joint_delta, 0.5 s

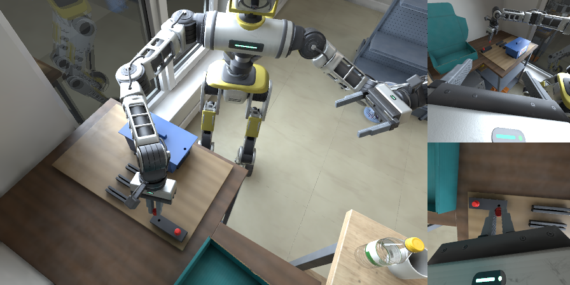R joints 87 24 -81 55 -107 80 36, 653 -200 115, 31 -2 -95, -9 -100 -1, 13. L joints 23 60 22 105 -55 89 -47, 386 300 320, 32 -89 -32, -95 -28 -17, 110. Torso joints 406. Base. Camera 853 -42 837, -53 -3 -85, -13 99 5

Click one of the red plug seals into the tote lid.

R546705501824537594651487 L504502498499501499502500 T498
